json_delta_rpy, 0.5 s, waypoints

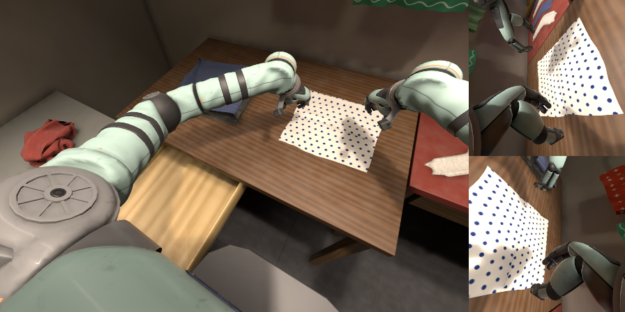R 686 -69 879, 26 -32 -91, 67 74 -8, 38, tips 12 14 104, 18 65 105, 4 65 105. L 637 165 861, 25 32 -91, -67 74 8, 40, tips 12 -13 105, 18 -66 105, 4 -66 105. Base. Head 31 49. Camera 144 41 1320, 43 34 -83, 51 -85 -9

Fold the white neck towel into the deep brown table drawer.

{"right": {"position": {"x": 11.2, "y": -9.4, "z": -22.6}, "rotation": {"roll": 15.7, "pitch": 3.6, "yaw": -28.3}, "grip": 0.49, "thumb": {"thumb_x": 0.0, "thumb_y": -1.2, "thumb_z": 0.0}, "index": {"index_x": 0.0, "index_y": 1.3, "index_z": 0.0}, "middle": {"middle_x": 0.0, "middle_y": 1.3, "middle_z": 0.0}}, "left": {"position": {"x": 40.5, "y": -17.2, "z": -10.1}, "rotation": {"roll": -16.1, "pitch": 3.8, "yaw": 27.8}, "thumb": {"thumb_x": 0.1, "thumb_y": 0.2, "thumb_z": 0.0}, "index": {"index_x": 0.0, "index_y": -0.2, "index_z": 0.0}, "middle": {"middle_x": 0.0, "middle_y": -0.1, "middle_z": 0.0}}, "base": {"forward": 0.0, "left": -0.2, "turn_left": 0.0}}
